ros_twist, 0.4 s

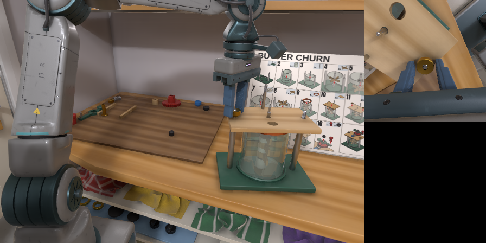R 287 -353 178, 0 0 -100, -81 59 0, 33. Base. Camera -259 -333 390, 89 17 -42, 19 -98 0

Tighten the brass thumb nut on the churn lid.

twist: {linear: {x: 0.000, y: -0.001, z: -0.001}, angular: {x: 0.01, y: 0.01, z: 2.09}}
gripper: {position: 0.033}
cmd_vel: {linear: {x: 0.000, y: 0.000}, angular: {z: 0.000}}
